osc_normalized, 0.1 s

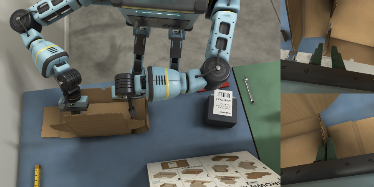R 560 -296 40, 59 8 -80, 14 -99 0, 2. L 443 -89 104, -19 -4 -98, 19 -98 0, 22. Base. Camera 836 38 1098, -38 -7 -92, -13 99 -3

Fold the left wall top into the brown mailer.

[0.000, 0.000, 0.000, 0.000, 0.000, 0.000, 1.00, -0.011, 0.002, -0.045, 0.002, 0.012, 0.005, 0.74, 0.000, 0.000, 0.000]
